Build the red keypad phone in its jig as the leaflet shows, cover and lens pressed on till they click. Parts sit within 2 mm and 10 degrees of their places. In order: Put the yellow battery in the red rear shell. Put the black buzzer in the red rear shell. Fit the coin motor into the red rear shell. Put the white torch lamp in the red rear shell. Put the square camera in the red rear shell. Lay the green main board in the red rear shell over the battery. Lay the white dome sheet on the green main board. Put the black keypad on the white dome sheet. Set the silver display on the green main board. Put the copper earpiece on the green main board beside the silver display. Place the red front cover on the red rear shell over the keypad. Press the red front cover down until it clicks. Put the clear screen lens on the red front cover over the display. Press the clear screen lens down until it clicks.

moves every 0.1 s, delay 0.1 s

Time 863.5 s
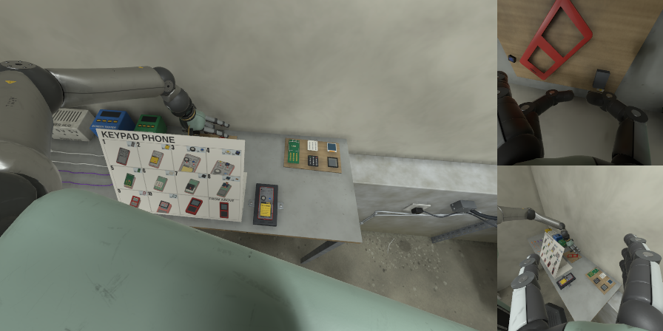C560 R595554290429516568569499573126t500425645i523574647m500574647r477574647e627589182 L449682391515596522401514505017t500518629i523398629m500484631r477397629e399573326 E519560

L486505503e498501498
hold
L499500499
hold
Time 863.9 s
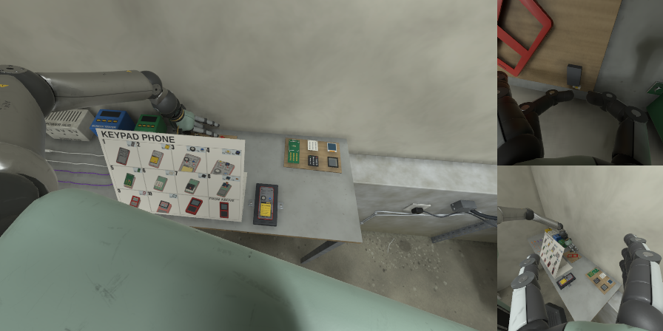C560 R595553291429516568569499573126t500425645i523574647m500574647r477574647e627588182 L441684393515596524401515505017t500518629i523398629m500484631r477397629e396573324 E519560

hold
hold
hold
hold
L500499499
hold
L500499499
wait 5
L501500500
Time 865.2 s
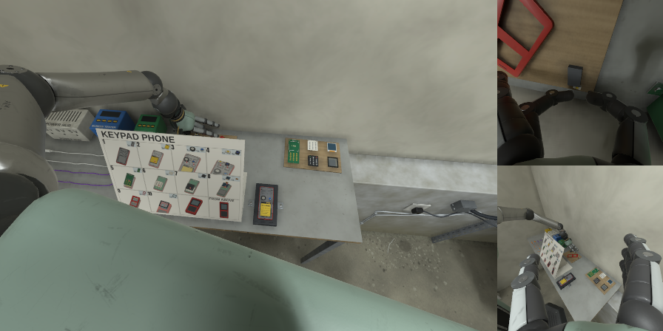C560 R595553291429516568569499573126t500425645i523574647m500574647r477574647e627588182 L441684393515596524401514505017t500518629i523398629m500484631r477397629e396573324 E519560

L502501501
L504502502
L505502503499499499500
L504503503
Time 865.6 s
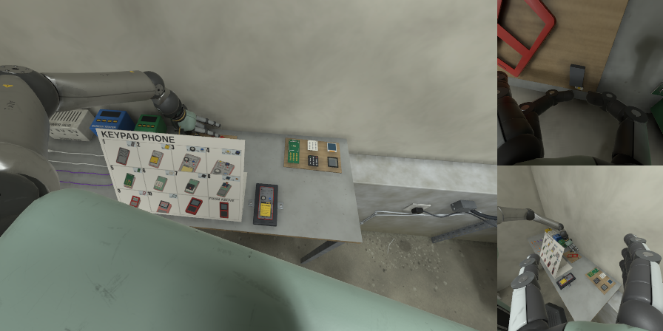C560 R595553291429516568569499573126t500425645i523574647m500574647r477574647e627588182 L443685394515596523401515505017t500518629i523398629m500484631r477397629e397574325 E519560

L501504502500500500500
L501504500
L500504499
L499503499
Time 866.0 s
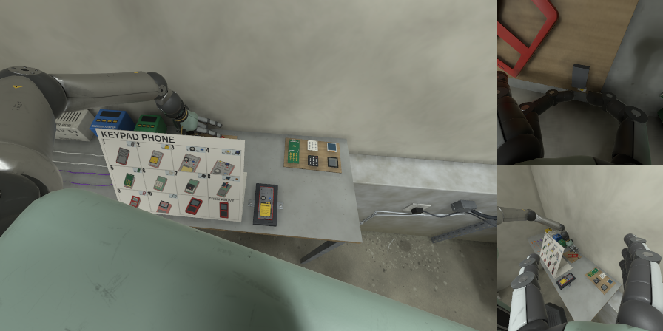C560 R595553291429516568569499573126t500425645i523574647m500574647r477574647e627588182 L444687395516596523401515504017t500518629i523398629m500484631r477397629e400575326 E519560

L499502499
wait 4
L500500499
hold
Lt500498500m500502500
Lt500495500m500505500
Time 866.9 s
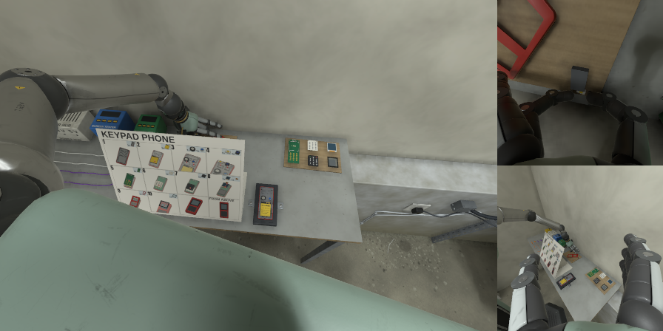C560 R595553291429516568569499573126t500425645i523574647m500574647r477574647e627588182 L443688395516596523401515504017t500518629i523398629m500484631r477397629e400576326 E519560

hold
Lm500505500
Lt500497500m500505500
Lt500497500m500505500
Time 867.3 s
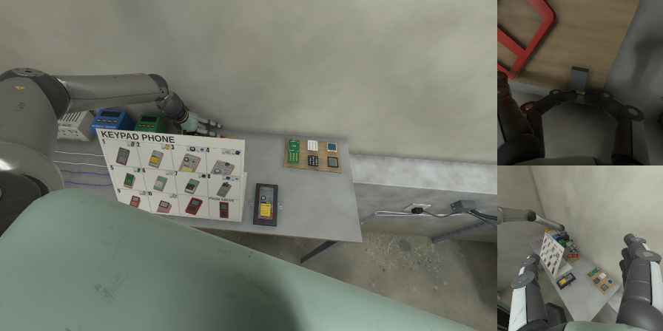C560 R595553291429516568569499573126t500425645i523574647m500574647r477574647e627588182 L444688395516596523401515504008t500514629i523398629m500489631r477397629e400576326 E519560

L499500499t500500499i500501501m500503498r500501501
Li500504503r500503503
Li500505504r500504503
Li500505504m500502498r500504503
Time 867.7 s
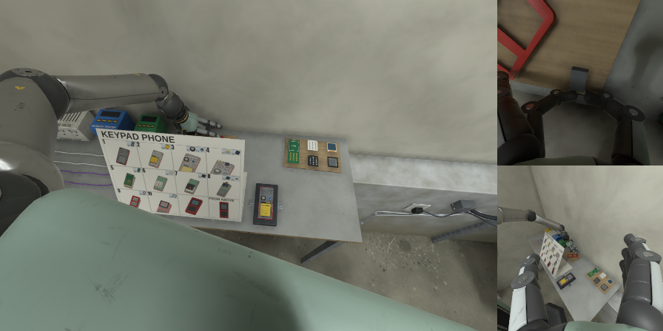C560 R595554291429516568569499573126t500425645i523574647m500574647r477574647e627588182 L443688395516596523401515504007t500514629i523400631m500489631r477399631e400576326 E519560

hold
Li500503503r500505504
Li500503503
hold
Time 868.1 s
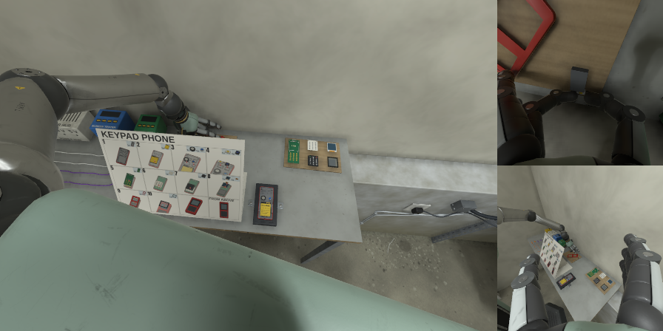C560 R595553291429516568569499573126t500425645i523574647m500574647r477574647e627588182 L443689395516596523401515504008t500514628i523404634m500489630r477404634e400576326 E519560

L499498499
L499496499i500500499r500501501
L500494500
L500492500t500499500i500500499
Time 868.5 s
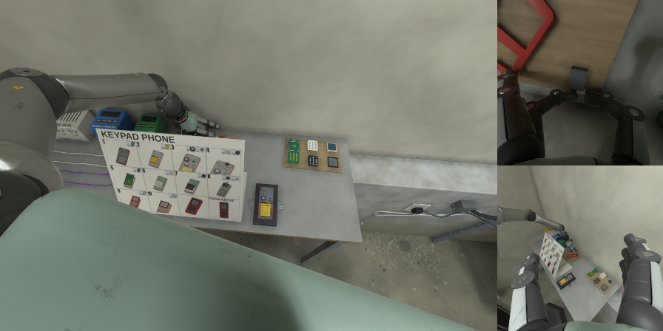C560 R595553291429516568569499573126t500425645i523574647m500574647r477574647e627588182 L443688395516596523401515504008t500514628i523406636m500489630r477406636e400575326 E519560

L500492499i500501501r500499499
L500492499r500498498
L500493498
L500495498r500501500
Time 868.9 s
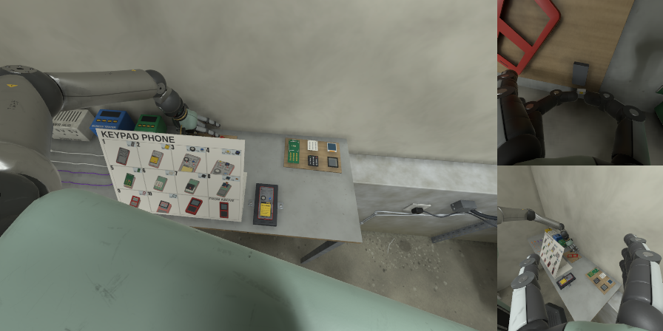C560 R595553291429516568569499573126t500425645i523574647m500574647r477574647e627588182 L443685394516596523401515504008t500514629i523406636m500489630r477406636e399574325 E519560

Lr500502501
hold
L499499499
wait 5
L499498499
L500496499
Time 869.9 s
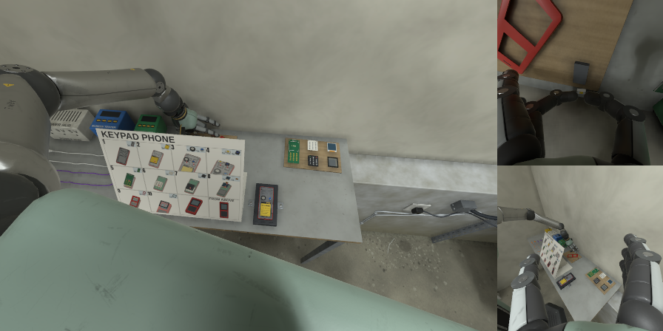C560 R595553291429516568569499573126t500425645i523574647m500574647r477574647e627588182 L443684394516596523401515504008t500514629i523407637m500489630r477407636e398573325 E519560

L500493499
L501492499
L508492498
L518492496
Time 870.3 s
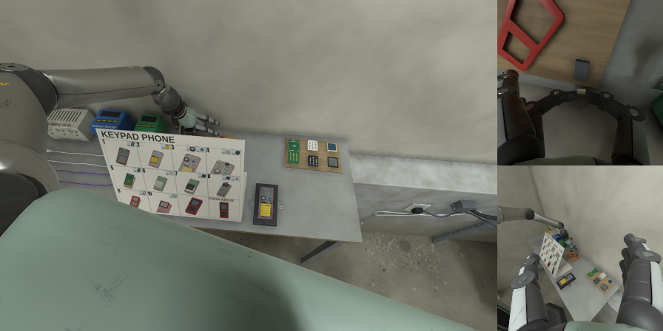C560 R595553291429516568569499573126t500425645i523574647m500574647r477574647e627588182 L444682394516596523401515504008t500514629i523407637m500489630r477407636e397572325 E519560

L533493493500500501500
L546494490499501502500e524501514
L554496488e530502516
L557498487500500502500e535505516
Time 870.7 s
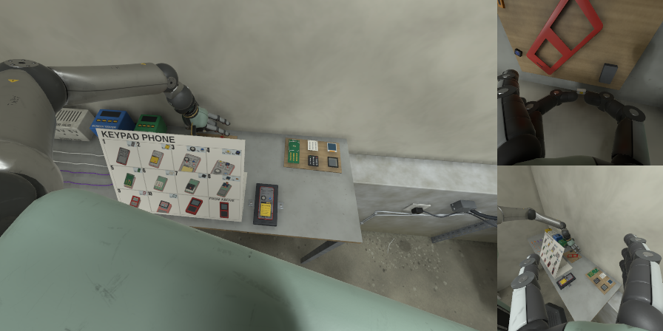C560 R595553291429516568569499573126t500425645i523574647m500574647r477574647e627588182 L457679392515596522401514505008t500514629i523407637m500489630r477407636e403572328 E519560

L557500486500500502500
L559499486500501501500
L556499484500501501500
L555499482500501502500
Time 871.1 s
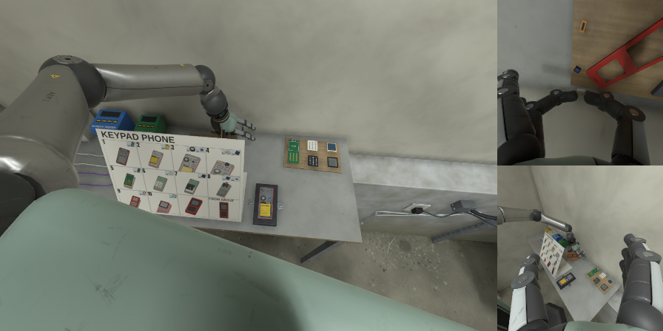C560 R595554290429516568569499573126t500425645i523574647m500574647r477574647e626588182 L483679386512597522401511506008t500514629i523407637m500489630r477407636e418576334 E519560

L553499478e545505508
L550499473500500502500
L544499464500501502500
L536499455500501502500
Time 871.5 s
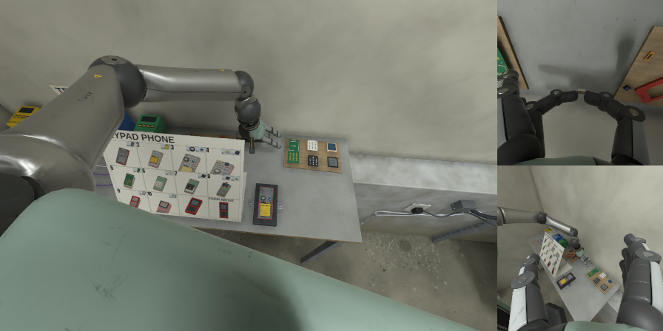C560 R595554290429516568569499572126t500425645i523574647m500574647r477574647e626588182 L506679377510597522401508506008t500514629i523407637m500489630r477407636e436578337 E519560

L521499449500501502500
L508500443499501502500t500498499m500501500e509508497
L497502441e502508497
L490504443500500502500e497509497
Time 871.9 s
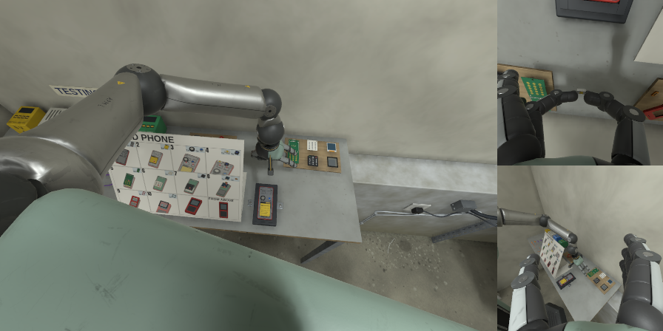C560 R595554290428516568569499573126t500425645i523574647m500574647r477574647e626588182 L517679355507597521400505508007t500514629i523407637m500489630r477407636e443582337 E519560

L486505449e498510496
L488505458499501501500
L491504472499501501500
L495503486
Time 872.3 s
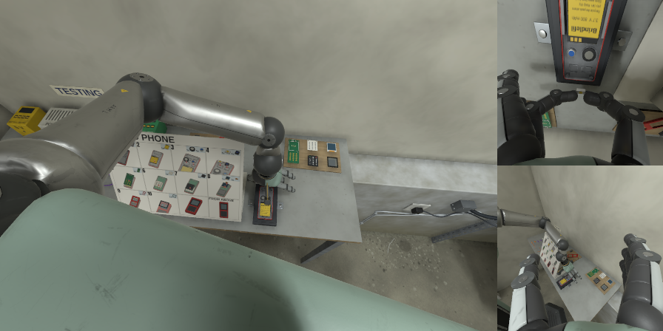C560 R595554291428516568569499573126t500425645i523574647m500574647r477574647e626588182 L513681333505598521400504509007t500514628i523407637m500489631r477407636e442586335 E519560

L498501494
hold
hold
hold
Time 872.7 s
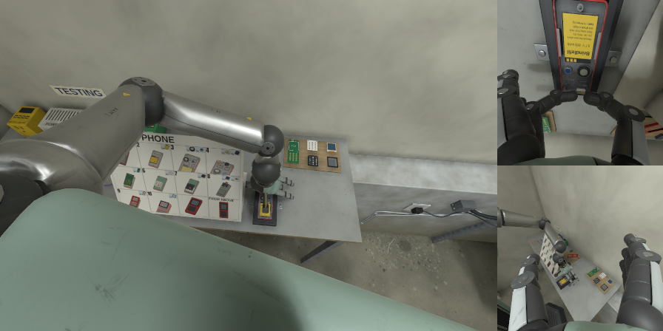C560 R595554291429516568569499573126t500425645i523574647m500574647r477574647e626588182 L512682329505598521400503509007t500514628i523407637m500489631r477407636e443587335 E519560

hold
hold
L498499500
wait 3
L499501500
L498503500500501500500
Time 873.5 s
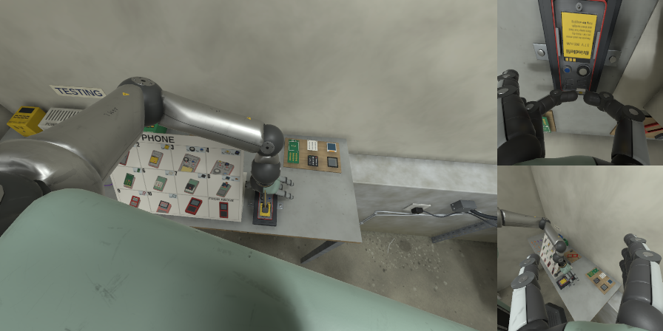C560 R595554291429516568569499573126t500425645i523574647m500574647r477574647e626588182 L512682330505598521400503509007t500514628i523407637m500489631r477407636e442587335 E519560

L498504499500502500500
L498505499500502500500
L498505500
L498505500
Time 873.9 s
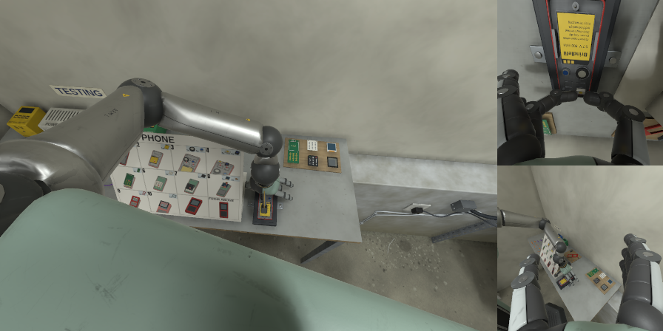C560 R595554291429516568569499573126t500425645i523574647m500574647r477574647e626588182 L511684330505598520401502511007t500514628i523407637m500489631r477407636e442588334 E519560

L499503499
L500502499
hold
hold
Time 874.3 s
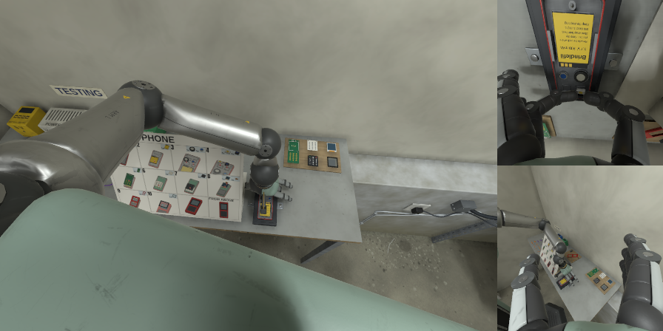C560 R595554291429516568569499573126t500425645i523574647m500574647r477574647e626588182 L511686330505598520401502511007t500514628i523407637m500489631r477407636e442589334 E519560

Lm500503499
hold
hold
hold
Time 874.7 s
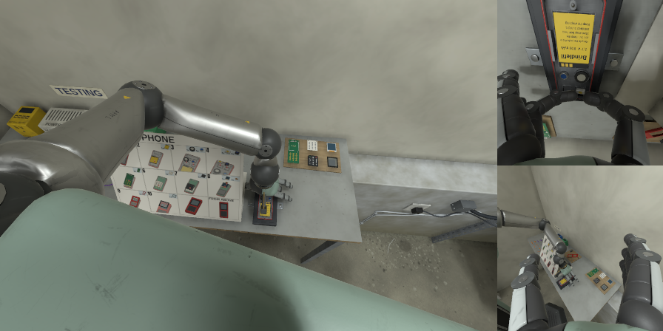C560 R595554291429516568569499573126t500425645i523574647m500574647r477574647e626588182 L511686330505598520401502511007t500514628i523407637m500489631r477407636e442589334 E519560

hold
hold
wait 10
Lt500500501m500504498
hold
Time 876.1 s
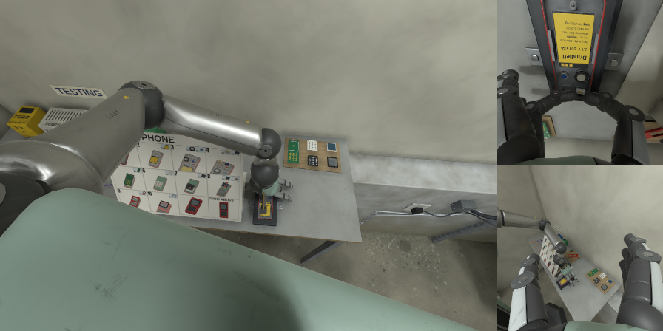C560 R595554291429516568569499573126t500425645i523574647m500574647r477574647e626588182 L511686330505598520401502511007t500514628i523407637m500489631r477407636e442589334 E519560

hold
hold
hold
hold
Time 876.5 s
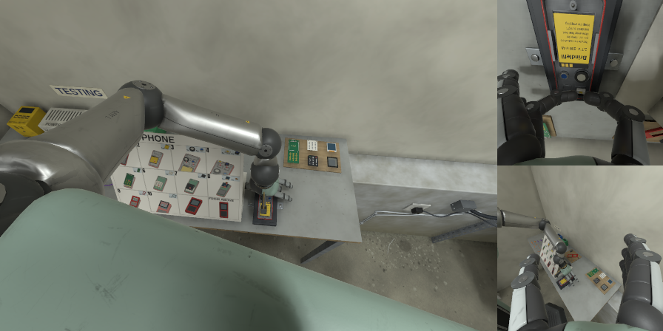C560 R595554291429516568569499573126t500425645i523574647m500574647r477574647e626588182 L511686330505598520401502511007t500514629i523407637m500489631r477407636e442589334 E519560

hold
hold
hold
hold
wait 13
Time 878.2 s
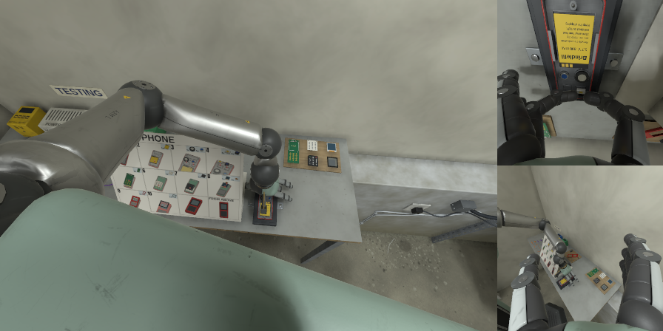C560 R595554291429516568569499573126t500425645i523574647m500574647r477574647e626588182 L511686330505598520401502511007t500514629i523407637m500489631r477407636e442589334 E519560

hold
hold
hold
hold
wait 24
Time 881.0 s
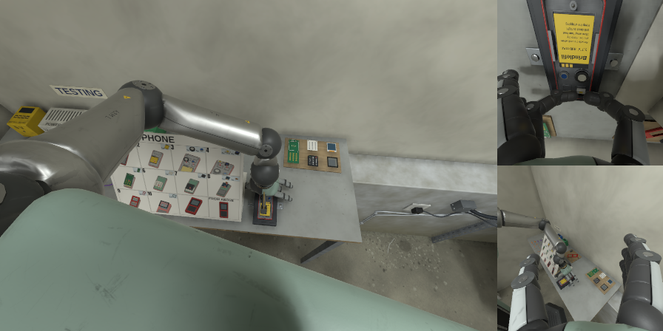C560 R595554291429516568569499573126t500425645i523574647m500574647r477574647e626588182 L511686330505598520401502511007t500514629i523407637m500489631r477407636e442589334 E519560

hold
hold
hold
hold
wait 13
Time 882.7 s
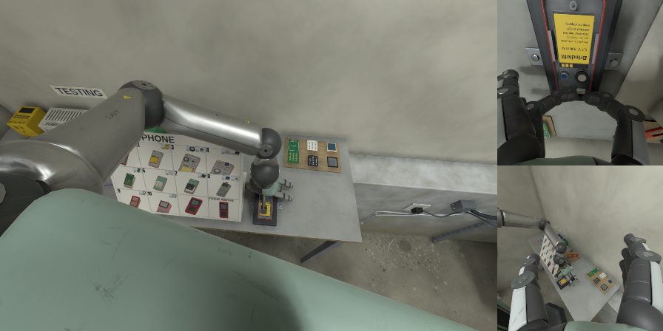C560 R595554291429516568569499573126t500425645i523574647m500574647r477574647e626588182 L511686330505598520401502511007t500514629i523407637m500489631r477407636e442589334 E519560

hold
hold
hold
hold
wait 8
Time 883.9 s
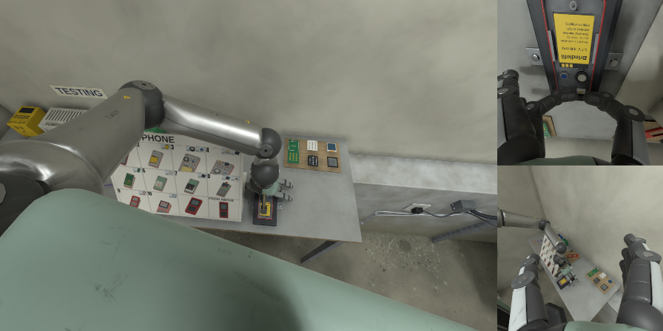C560 R595554291429516568569499573126t500425645i523574647m500574647r477574647e626588182 L511686330505598520401502511007t500514629i523407637m500489631r477407636e442589334 E519560

hold
hold
hold
hold
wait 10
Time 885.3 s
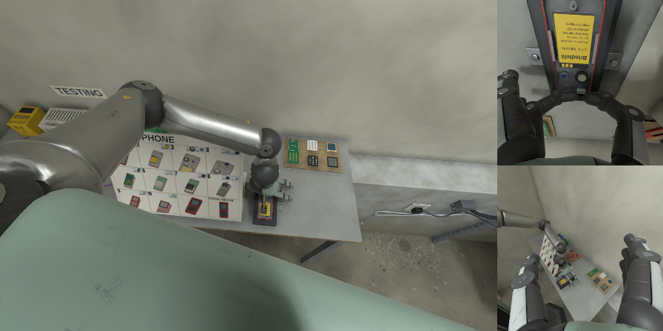C560 R595554291429516568569499573126t500425645i523574647m500574647r477574647e626588182 L511686330505598520401502511007t500514629i523407637m500489631r477407636e442589334 E519560

hold
hold
hold
hold
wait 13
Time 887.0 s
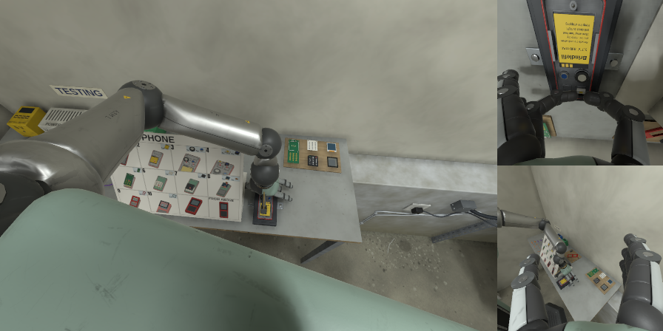C560 R595554291429516568569499573126t500425645i523574647m500574647r477574647e626588182 L511686330505598520401502511007t500514629i523407637m500489631r477407636e442589334 E519560

hold
hold
hold
hold
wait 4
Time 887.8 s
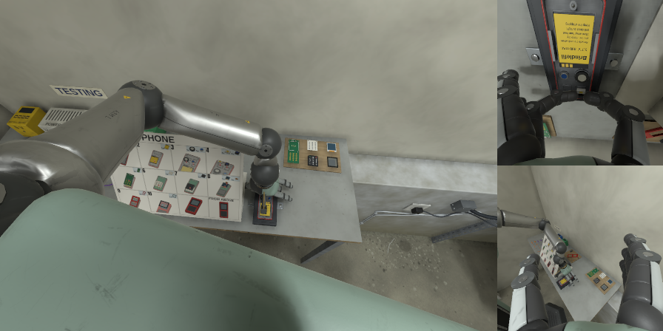C560 R595554291429516568569499573126t500425645i523574647m500574647r477574647e626588182 L511686330505598520401502511007t500514629i523407637m500489631r477407636e442589334 E519560

hold
hold
hold
hold
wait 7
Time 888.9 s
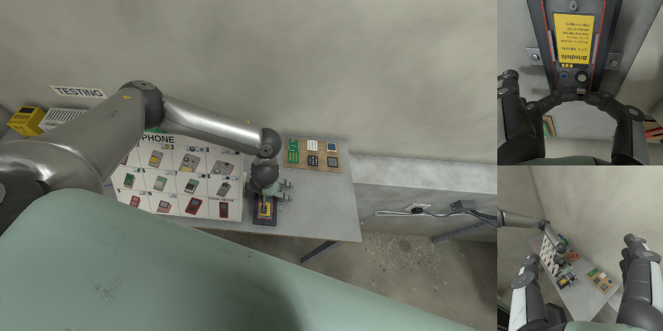C560 R595554291429516568569499573126t500425645i523574647m500574647r477574647e626588182 L511686330505598520401502511007t500514629i523407637m500489631r477407636e442589334 E519560

hold
hold
hold
hold
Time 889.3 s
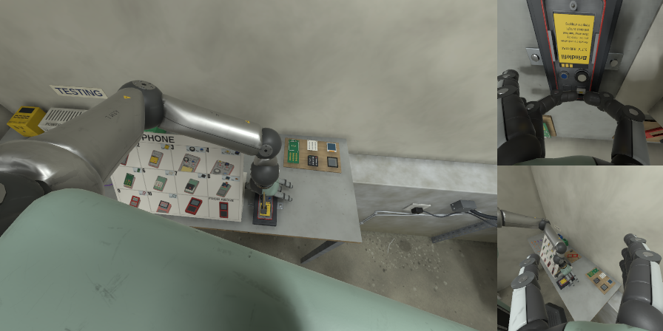C560 R595554291429516568569499573126t500425645i523574647m500574647r477574647e626588182 L511686330505598520401502511007t500514629i523407637m500489631r477407636e442589334 E519560

hold
hold
hold
hold
